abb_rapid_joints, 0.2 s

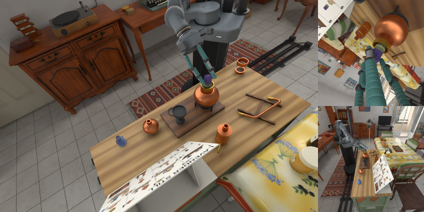R joints 72 -92 26 117 93 35 -49, 529 166 226, 39 68 -63, -32 -54 -78, 53. Torso joints 694. Base. Camera 1034 282 722, -46 -40 -79, -47 87 -16
MoveAbsJ [71.5,-92.2,25.6,117.2,92.9,35.2,-49.4], vmax, fine, tool0;
g_MoveTo 52.6;
Set_torso [693.5];
Set_base [0.0,0.0,0.0];

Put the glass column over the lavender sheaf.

MoveAbsJ [71.2,-90.6,22.2,119.1,89.0,35.8,-46.4], vmax, fine, tool0;
g_MoveTo 89.6;
Set_base [0.1,-0.1,0.0];
